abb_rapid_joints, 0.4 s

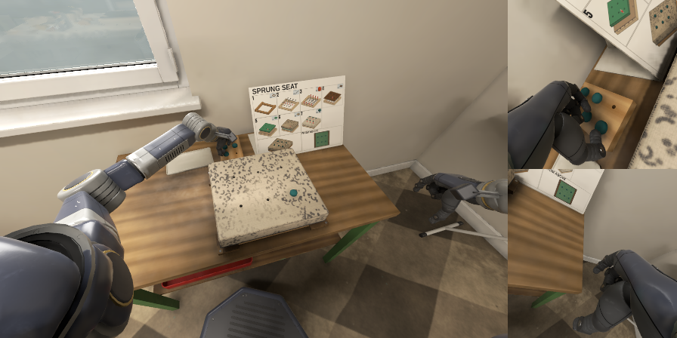R joints 90 73 -77 107 72 -70 9, 448 -392 165, 0 0 -100, 100 7 0, 54, tips 15 0 124, 15 94 125, 6 44 75, -10 41 66, -21 39 59. L joints 45 66 -80 72 51 -53 21, 646 241 61, 5 0 -100, -99 15 -5, 18, tips 16 -24 106, 17 -71 108, 6 -43 74, -9 -40 66, -21 -39 60. Torso joints 513. Base. Head 11 50. Camera 109 15 610, 63 13 -77, 19 -98 0
T_ROB_R: MoveAbsJ [90.5,73.0,-76.9,106.8,71.7,-70.2,8.7], vmax, fine, tool0;
T_ROB_R: g_MoveTo 54.5;
T_ROB_R: Set_thumb [14.7,-0.5,124.2];
T_ROB_R: Set_index [14.9,94.4,125.1];
T_ROB_R: Set_middle [6.2,43.5,74.5];
T_ROB_R: Set_ring [-9.5,40.7,66.0];
T_ROB_R: Set_little [-21.3,39.4,59.4];
T_ROB_L: MoveAbsJ [44.9,66.0,-80.4,72.3,50.7,-53.2,20.9], vmax, fine, tool0;
T_ROB_L: g_MoveTo 17.9;
T_ROB_L: Set_thumb [16.5,-24.1,106.4];
T_ROB_L: Set_index [16.8,-70.5,107.7];
T_ROB_L: Set_middle [6.5,-43.4,73.9];
T_ROB_L: Set_ring [-9.5,-40.5,66.1];
T_ROB_L: Set_little [-21.4,-38.9,59.9];
Set_torso [512.8];
Set_base [0.0,0.0,0.0];
Set_head [11.2,49.8];

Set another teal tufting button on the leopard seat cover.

T_ROB_R: g_MoveTo 54.4;
T_ROB_R: Set_index [14.9,94.6,125.1];
T_ROB_R: Set_middle [6.2,43.5,74.6];
T_ROB_R: Set_ring [-9.6,40.4,65.4];
T_ROB_R: Set_little [-20.9,39.4,58.6];
T_ROB_L: MoveAbsJ [44.8,65.7,-80.2,70.7,51.2,-52.2,19.5], vmax, fine, tool0;
T_ROB_L: g_MoveTo 18.3;
T_ROB_L: Set_thumb [16.4,-24.0,106.4];
T_ROB_L: Set_index [16.7,-70.4,107.6];
T_ROB_L: Set_middle [6.5,-43.4,74.0];
T_ROB_L: Set_little [-20.9,-38.8,59.5];
Set_base [0.3,-0.1,0.0];
